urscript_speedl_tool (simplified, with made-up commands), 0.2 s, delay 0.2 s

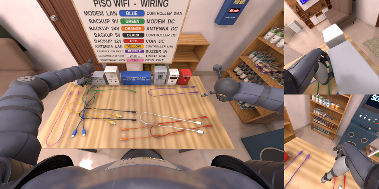R 421 460 329, -3 94 34, 100 0 10, 72, tips 15 -12 123, 15 106 124, 6 43 74, -10 40 66, -21 39 60. L -453 589 533, -1 99 17, 100 0 6, 0, tips 14 -36 105, 19 -56 108, 7 -45 62, -10 -43 56, -22 -42 51. Base. Head 0 54. Camera 624, 0 81 59, 100 0 0

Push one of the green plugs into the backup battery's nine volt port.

right: speedl(in_tool([0.000, 0.000, 0.000, 0.00, 0.00, 0.00]), a=5)
right: rq_move(65)
right: set_thumb([0.000, 0.000, 0.000])
right: set_index([0.000, 0.000, 0.000])
right: set_middle([0.000, 0.000, 0.000])
right: set_ring([0.000, 0.000, 0.000])
right: set_little([0.000, 0.000, 0.000])
left: speedl(in_tool([-0.015, -0.001, -0.002, 0.00, 0.00, 0.00]), a=5)
left: rq_move(255)
left: set_thumb([-0.019, 0.061, 0.026])
left: set_index([-0.010, -0.061, 0.031])
left: set_middle([0.000, 0.000, 0.000])
left: set_ring([0.000, 0.000, 0.000])
left: set_little([0.000, 0.000, 0.000])
set_base([0.001, 0.000, -0.01])
set_head([0.00, 0.00])
